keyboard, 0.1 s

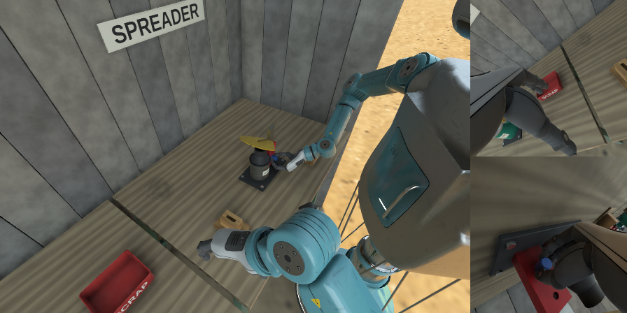R 154 727 738, -76 18 63, -48 51 -72, 15, tips 16 32 124, 25 62 125, 5 61 125. L -20 463 178, 0 100 0, 92 0 -38, 96, tips 15 12 123, 21 -106 124, 4 -106 125. Base. Camera 784, -3 69 72, 100 4 0

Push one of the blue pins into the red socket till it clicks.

R> d7 r1 s5 z2 thumb 0 -2 0 index 0 1 0 middle 0 2 0
